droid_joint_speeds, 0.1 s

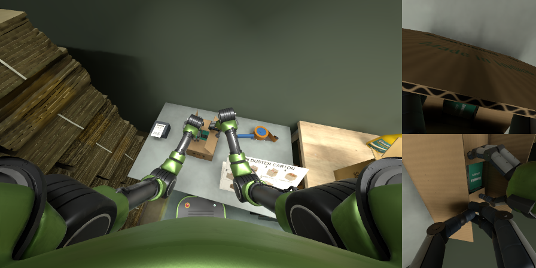R joints -12 11 97 -9 -102 -55, 582 -75 206, 37 48 -80, 25 77 58, 0, tips 0 2 141, 12 7 147, -12 5 147. L joints -23 15 80 -12 -57 -162, 590 23 134, 0 0 -100, 99 -13 0, 107, tips 0 62 146, 12 -62 147, -12 -61 146. Torso joints 754. Base. Head 0 60. Camera 99 0 963, 50 0 -87, 0 -100 0

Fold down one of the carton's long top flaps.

[-0.03, 0.01, -0.06, 0.00, 0.04, 0.03, 1.00, 0.000, 0.000, 0.000, 0.000, 0.000, 0.000, 0.000, 0.000, 0.000, 0.00, 0.00, 0.00, 0.00, 0.00, 0.00, 0.15, 0.000, 0.000, 0.000, 0.000, 0.000, 0.000, 0.000, 0.000, 0.000, 0.001, 0.000, 0.000, 0.00, 0.00, 0.00]
